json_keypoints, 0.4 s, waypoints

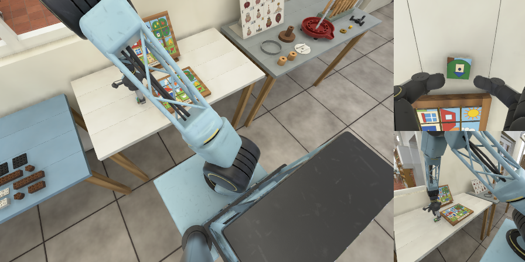R 696 97 39, 4 0 -100, 100 -9 4, 47, tips 0 -36 158, 30 125 157, 0 34 161, -30 125 157. Camera -7 169 803, 38 -25 -89, -55 -84 0
{"arm": {"points": [690.5, 96.9, 158.9, 662.2, 100.2, 37.6, 729.2, 94.2, 40.5], "thumb": [0.0, -36.2, 157.9], "index": [30.3, 124.5, 157.2], "middle": [0.0, 34.4, 160.6], "ring": [-30.3, 124.7, 156.8]}}

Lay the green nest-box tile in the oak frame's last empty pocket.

{"arm": {"points": [690.4, 101.9, 156.7, 662.2, 106.1, 35.4, 729.4, 98.0, 38.4], "thumb": [0.0, -35.8, 158.0], "index": [30.3, 123.9, 157.4], "middle": [0.0, 34.5, 160.5], "ring": [-30.3, 124.6, 157.3]}}
